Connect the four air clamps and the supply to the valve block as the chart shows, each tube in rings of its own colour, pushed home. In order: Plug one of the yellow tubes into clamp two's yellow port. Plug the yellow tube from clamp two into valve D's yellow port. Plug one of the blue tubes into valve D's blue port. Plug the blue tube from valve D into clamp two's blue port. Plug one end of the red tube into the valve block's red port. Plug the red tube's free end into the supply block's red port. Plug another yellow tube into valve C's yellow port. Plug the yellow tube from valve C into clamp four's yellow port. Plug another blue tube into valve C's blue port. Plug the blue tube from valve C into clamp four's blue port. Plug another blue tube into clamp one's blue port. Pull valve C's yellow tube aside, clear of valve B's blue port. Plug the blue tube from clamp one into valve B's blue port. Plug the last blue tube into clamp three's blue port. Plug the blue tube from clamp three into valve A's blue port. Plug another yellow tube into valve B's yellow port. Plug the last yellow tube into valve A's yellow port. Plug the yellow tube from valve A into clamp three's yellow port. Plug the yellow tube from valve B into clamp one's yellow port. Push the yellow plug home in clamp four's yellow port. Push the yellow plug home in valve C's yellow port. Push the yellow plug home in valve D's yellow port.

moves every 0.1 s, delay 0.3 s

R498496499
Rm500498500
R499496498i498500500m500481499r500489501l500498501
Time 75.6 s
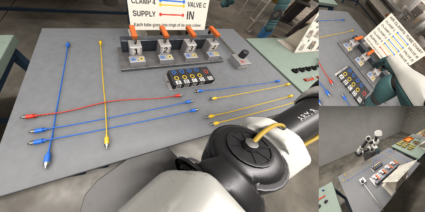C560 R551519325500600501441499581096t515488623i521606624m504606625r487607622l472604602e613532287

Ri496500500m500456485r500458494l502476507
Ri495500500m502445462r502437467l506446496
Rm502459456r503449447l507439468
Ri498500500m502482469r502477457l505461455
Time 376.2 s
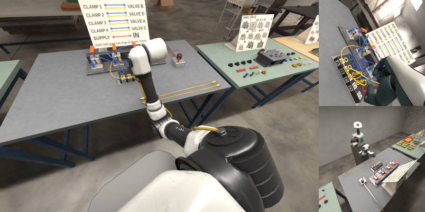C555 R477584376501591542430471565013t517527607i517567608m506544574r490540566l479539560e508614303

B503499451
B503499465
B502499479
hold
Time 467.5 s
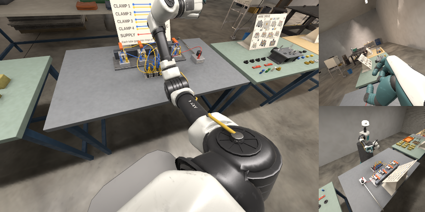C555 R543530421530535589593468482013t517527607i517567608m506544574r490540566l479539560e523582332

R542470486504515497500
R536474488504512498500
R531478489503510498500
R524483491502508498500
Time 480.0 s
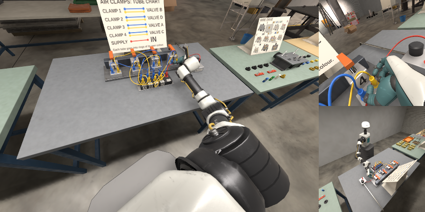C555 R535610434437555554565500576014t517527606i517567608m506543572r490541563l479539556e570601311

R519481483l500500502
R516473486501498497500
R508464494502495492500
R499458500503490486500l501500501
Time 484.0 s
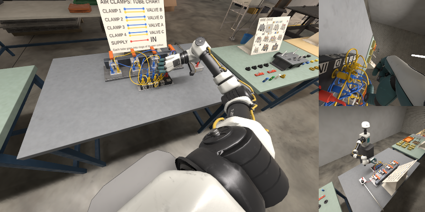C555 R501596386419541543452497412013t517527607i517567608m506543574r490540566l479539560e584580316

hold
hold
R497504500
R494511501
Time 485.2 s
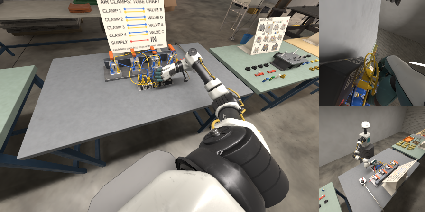C555 R496608385416536541456500410013t517527607i517567608m506543574r490540566l479539560e577589316

hold
Ri501495500
Ri501495500
Ri501495500
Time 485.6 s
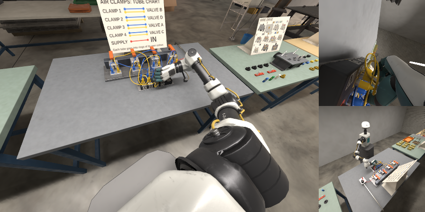C555 R496608385416536541456500410010t517529607i518565608m506543574r490540566l479539560e577589316

Rt501498500i501495500
Rt500497500i500495500
Rt500497500i500495500
Rt501503499i500498499
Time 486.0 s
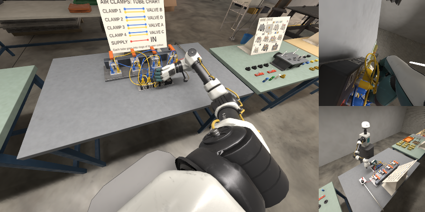C555 R496608385416537541456500410004t517532607i519558608m507543574r490540566l479539560e577589316

Rt502511496i502493495m500500498r500500498l500500498
Rt502518492i503487491m500500497r500500497l500500497
Rt503520489i504483488m500500497
Rt502520488i503482487m500500497r500500497l501500497
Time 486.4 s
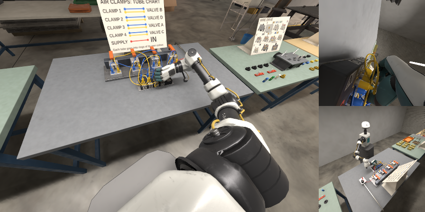C555 R496608385416536541456500410003t517531606i519555608m507543574r490540566l479539560e577589316

Rt503520488m500500497r500500497
Rt503520488i505481486m500500497l501501498
Ri504480486m500500497r500500497l500500498
Rt503520487m500500497l500500498
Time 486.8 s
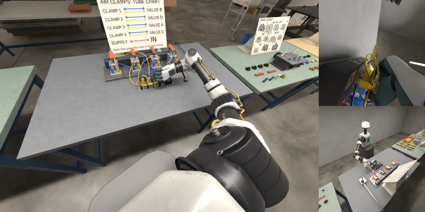C555 R496608386416536541456500410000t517534606i519556608m507544570r490540562l479539556e577589316

hold
Rt503518489m500500497r500501498l500501498
hold
hold
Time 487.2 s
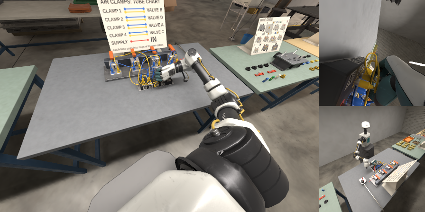C555 R496608386416536541456500410000t518537605i519552607m507544566r491540559l479540553e577590316

R500500498t503518489i504483488m500501499r499501498l500501499
R499502499
R500503499
R500504499t503518489r500502499
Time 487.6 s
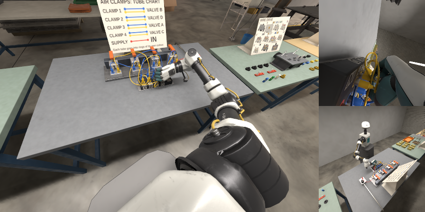C555 R496608386416536541456500410000t518538605i519552607m507544564r491541557l479541552e577590316

R500505499
R500505499
hold
hold
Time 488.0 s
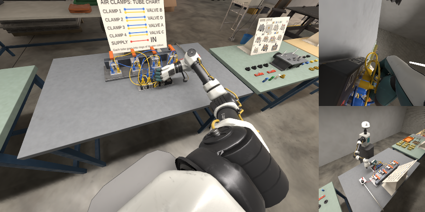C555 R495608386416536540457500410000t517538605i519552607m507545563r490543556l478541551e576590317

R500504500
R499504501
R499505502
R499506502500500500500
R499506501
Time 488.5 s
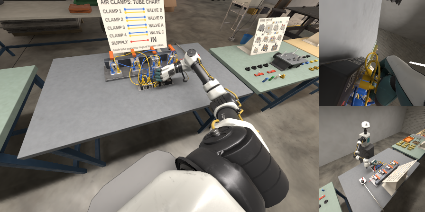C555 R495608386416536540457500410000t517538605i519552607m507545563r490543556l478541551e576590317

hold
hold
R501502500
R501499499t503511495i503489493m500500502r500499502l500500501
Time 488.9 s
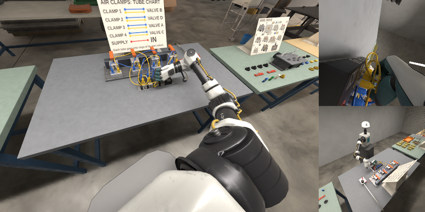C555 R495608387416536540457500410000t517538605i519552607m507545563r490543556l478541551e575591318

R501498499t501499499i500503498m500500504r500499503l500499503
Rt500490502i498513501m499500507r500497508l501498507
R501495498t500491501i498514501m500499505r500499505l500499504
R503491496t500490502i498513501m500500503
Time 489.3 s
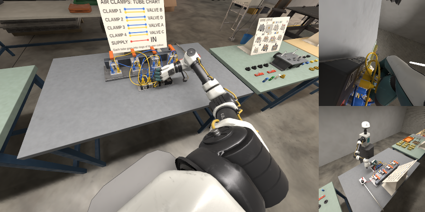C555 R495608386416537540457500410000t517538605i519553607m507544564r490543557l478541552e575590317

R506486494t500496501i499504500m500500502r500500502l500500502
R510484493m500500505
R511482493i500498500r500500502
R509482494r500500502l501500501
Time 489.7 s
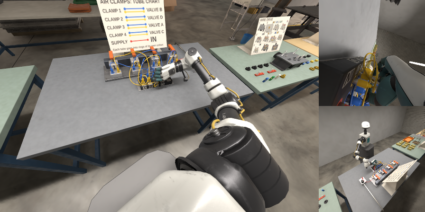C555 R496606385416536540457500410013t517528606i517568608m507544570r490541562l478540556e577589316

R505488496
Rl500500501
hold
hold
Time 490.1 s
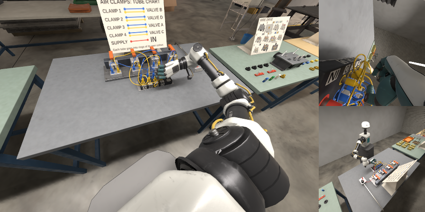C555 R500600383416537540457500410013t517527607i517567608m507544575r490541565l479539559e583582315

hold
R504498502500506500500t500500499
R508497506500513500500t500503499i500497499m500500499l501500499
R510498507501517500500t500501500i500499500l501500500
R509500506501517500500t500503499i500497499
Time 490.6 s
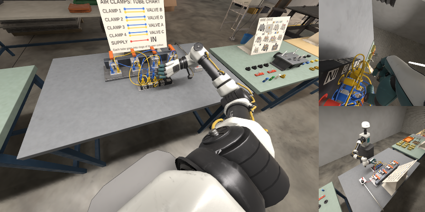C555 R500600383416536540457500410013t517527607i517567608m507544575r490541566l478539560e584581315

R507503505500516500500t500499500i500500501
R505506504500515500500t500502499i500498499
R502509503500513500500t500499501i500501501m500500501
R500511501500510500500
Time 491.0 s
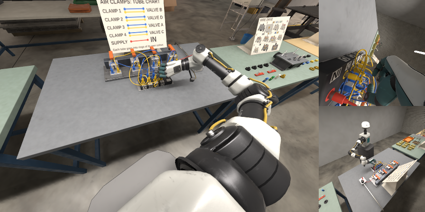C555 R504600387426536557439500421011t517529606i517565607m507544574r490541566l479539559e593570312

R500510499500507500500
R500509498500505500500
R500507499500503499500
R499505499
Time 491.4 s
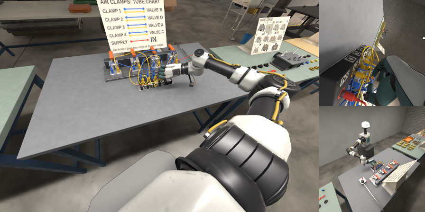C555 R506604389438536570425500434010t517529606i518565608m507544574r490541566l479539559e597560311

hold
Ri500499499
hold
Rt501505500i501495500
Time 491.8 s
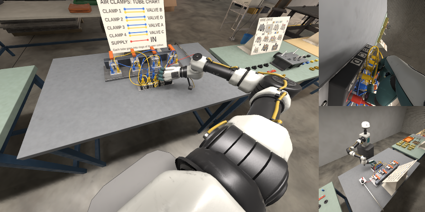C555 R506608390442537573422500438011t517529607i518566608m507544574r490541566l479539559e597561311

hold
Ri500495500
Ri500495500
Ri501495500
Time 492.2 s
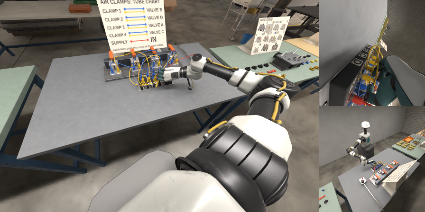C555 R506608390442537573422500438010t517529607i518565608m507544574r490541566l479539559e597561311

Rt500498500i501495500
Rt500502498i501496498m500500499
Rt500509495i501491494m500500497r500500497l500500498
Rt501515492i502486491
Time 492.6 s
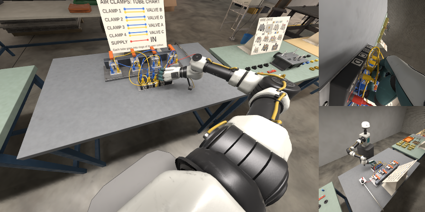C555 R506608389442537573422500438003t518533607i518559609m507544574r490541566l479539559e597561311

Rt501514493i503486492m500500497r500500497l500500497
Rt502515492i503485491m500500497r500500497
Rt502516491i502484490m500500497l501500498
Rt502517490i503483489m500500497r500500497l501501498
